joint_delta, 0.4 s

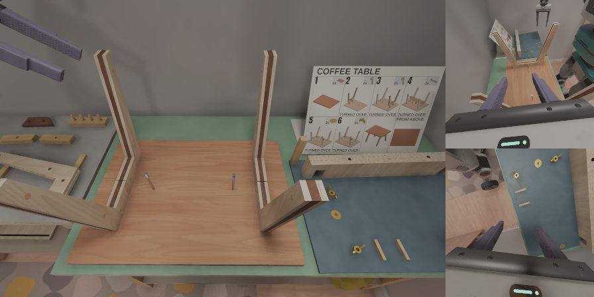R joints 56 114 -66 120 -82 77 -57, 257 -510 200, 0 1 -100, 91 -42 0, 86. L joints 106 61 -96 65 -32 91 -77, 513 289 411, 3 -82 -57, -100 -3 0, 66. Torso joints 390. Base. Head 0 50. Camera 147 0 595, 65 0 -76, 0 -100 0

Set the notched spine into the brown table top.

R499498501499499501501500 L500502500503500499501500 B500500624 E499500
